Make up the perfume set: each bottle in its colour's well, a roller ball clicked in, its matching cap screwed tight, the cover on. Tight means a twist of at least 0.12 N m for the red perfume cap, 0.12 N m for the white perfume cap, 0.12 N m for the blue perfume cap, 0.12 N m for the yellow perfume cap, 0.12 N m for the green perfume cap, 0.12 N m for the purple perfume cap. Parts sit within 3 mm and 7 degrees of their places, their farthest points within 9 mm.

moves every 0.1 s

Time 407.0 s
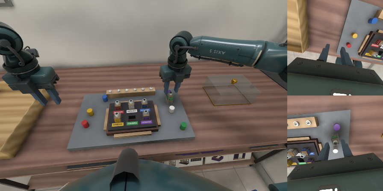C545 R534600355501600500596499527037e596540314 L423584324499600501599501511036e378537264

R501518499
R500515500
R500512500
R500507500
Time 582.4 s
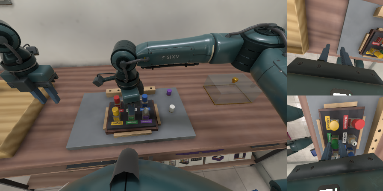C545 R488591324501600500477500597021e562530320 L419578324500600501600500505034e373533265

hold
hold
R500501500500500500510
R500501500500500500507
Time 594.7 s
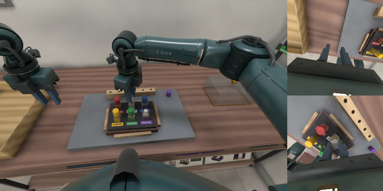C545 R491595341501600501542499591021e563541323 L423585324500600501600500507034e378538264

hold
hold
R500506500499523500500
R500506500499546500500
R500506500500557500500
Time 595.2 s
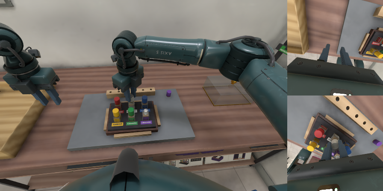C545 R491595341501600500567500574021e563542323 L423585324500600501600500507034e377538264

R500506500500554500500
R500506500500535500500
R500507500500515500500
hold
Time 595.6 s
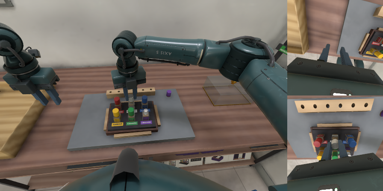C545 R491595341500600500595499532021e563542323 L423585324500600501600500507034e377538264

hold
R500506500500523500500
R500506500500546500500
R500506500499557500500
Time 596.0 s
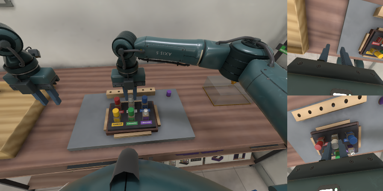C545 R491596341501600500600499501021e563542323 L423585324500600501600500507034e377538264

R500502500500554501500
R500502500500535500500
R500502500500514500500
hold
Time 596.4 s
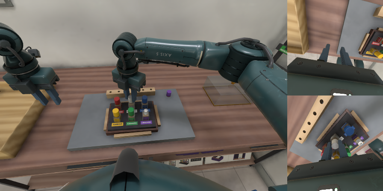C545 R490596341500600500588500452021e563543323 L423585324500600501600500507034e377538264

hold
R500502500500521500500
R500502500500542500500
R500502500500552500500
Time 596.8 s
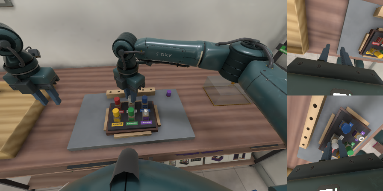C545 R491596341500600500570500429021e563543323 L423585324500600501600500507034e378538264

R500502500500553500500e501497500
R500502500500554500500
R500502500499554500500
R500501500499554500500
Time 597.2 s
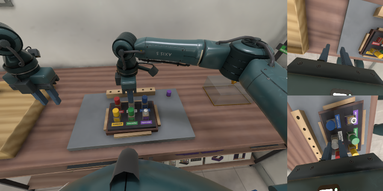C545 R491596341500600500502500400021e563542323 L423585324500600501600500507034e378538264

R500501500500554500500
R500502500500553500500
R500501500500553500500
R500501500499554500500
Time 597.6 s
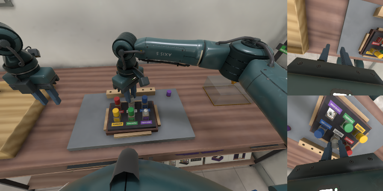C545 R491596341500600500433501426021e563542323 L423585324500600501600500507034e378538264

R500501500499554500500
R500501500500554500500
R500501500500553500500
R500501500500553500500
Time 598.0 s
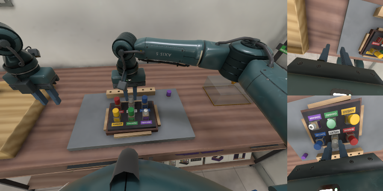C545 R491596341501600500400501493021e563542323 L423585324500600501600500507034e378538264

R500501500500554501500
R500501500500554501500
R500501500500554500500
R500501500499554500500
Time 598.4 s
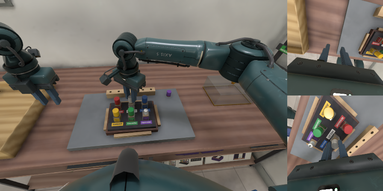C545 R491596341500600500417500556021e563543323 L423585324500600501600500507034e378538264

R500501500500554500500
R500501500500554500500
R500501500500550500500
R500501501500532500500
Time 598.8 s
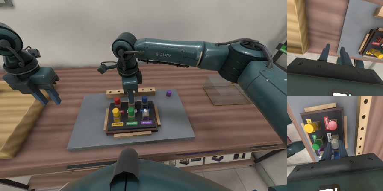C545 R491596340501600500487500599021e563543323 L423585324500600501600500507034e378538264

R500501501500513501500
hold
hold
R500501500500499500510
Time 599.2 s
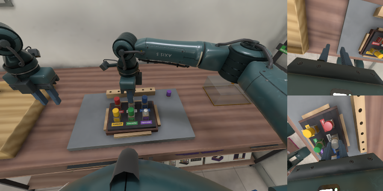C545 R491596341500600500499500600021e563543323 L423585324500600501600500507034e378538264

R500501500500499500508
hold
hold
R500500500501496500500
